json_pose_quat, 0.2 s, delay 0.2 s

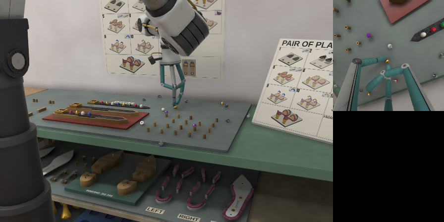R 607 -159 36, 0 -5 -100, 86 51 -3, 39, tips 0 -17 199, -38 -22 123, -15 9 200. Base. Camera -457 -574 361, 88 37 -30, 38 -93 -3
{"arm": {"position": [0.607, -0.159, 0.036], "rotation": [0.012, 0.497, 0.868, -0.024], "gripper": 0.039, "thumb": [0.000, -0.017, 0.199], "index": [-0.038, -0.022, 0.123], "middle": [-0.015, 0.009, 0.200]}, "base": [0.000, 0.000, 0.000]}

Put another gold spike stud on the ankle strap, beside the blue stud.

{"arm": {"position": [0.608, -0.162, 0.032], "rotation": [-0.053, 0.494, 0.863, 0.092], "gripper": 0.040}}
